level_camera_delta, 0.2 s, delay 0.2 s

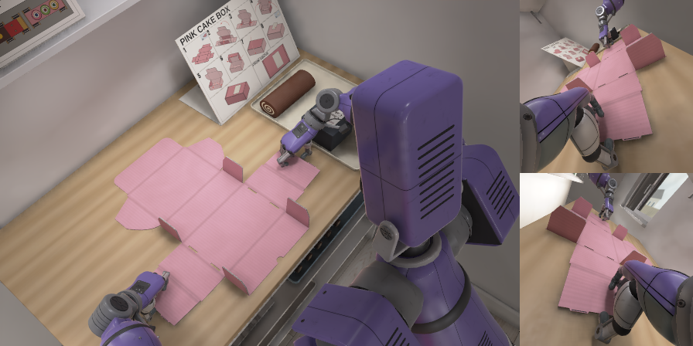R 76 1173 909, -8 100 -4, -86 -9 -50, 28, tips 15 16 108, 17 75 108, 6 44 74, -10 40 66. L -275 1173 484, 3 100 9, -33 9 -94, 28, tips 15 -16 108, 16 -75 108, 6 -43 75, -10 -40 65. Base. Camera 1178, -2 80 60, 100 2 0

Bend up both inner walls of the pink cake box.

R487462484500500500486t503504498i500500500m500500500r500500500 L513463516500500500497t502496498i500501500m500500500r500500499 B500500500
